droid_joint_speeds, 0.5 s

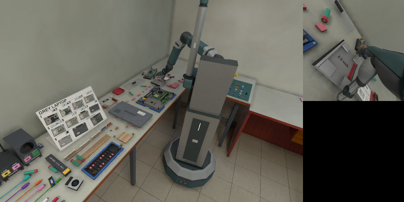R joints -59 67 95 -20 -20, 359 511 824, 21 -5 -98, 25 97 0, 96, tips 15 -28 114, 21 121 115, 4 122 116. Torso joints 771. Base. Camera -1257 81 1737, 77 24 -58, 34 -94 5

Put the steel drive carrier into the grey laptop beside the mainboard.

[0.00, 0.03, -0.02, -0.01, 0.00, 0.00, 0.000, 0.011, 0.006, 0.000, -0.011, 0.008, 0.000, -0.012, 0.008, 0.000, 0.000, 0.000, 0.000]
